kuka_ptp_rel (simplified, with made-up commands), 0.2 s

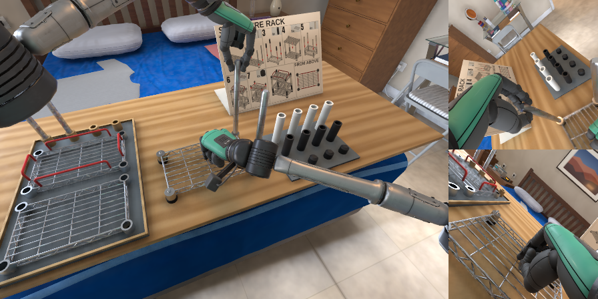R joints 65 28 -82 99 -159 35 -134, 524 99 233, 28 28 -92, 64 66 40, 0, tips 21 44 80, 17 51 125, 6 44 74, -10 40 66, -22 38 60. L joints 103 19 -80 54 104 -70 -30, 645 28 448, 0 1 -100, -45 90 1, 8, tips 16 -33 124, 25 -58 127, 6 -54 125, -9 -40 58, -22 -41 52. Torso joints 231. Base. Head 6 39. Camera 143 8 682, 68 8 -73, 10 -100 -1

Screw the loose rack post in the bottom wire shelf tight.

R: PTP_REL {A1 -0.07, A2 0.01, A3 -0.02, A4 -0.10, A5 -0.02, A6 -0.13, A7 0.00}
L: PTP_REL {A1 2.03, A2 3.14, A3 -4.31, A4 7.95, A5 -5.29, A6 4.96, A7 16.81}
L: GRIP(11.0)
L: SET_thumb({thumb_x 0.1, thumb_y 1.2, thumb_z 0.2})
L: SET_index({index_x -0.1, index_y -1.3, index_z 0.1})
L: SET_middle({middle_x 0.0, middle_y -2.4, middle_z 0.3})
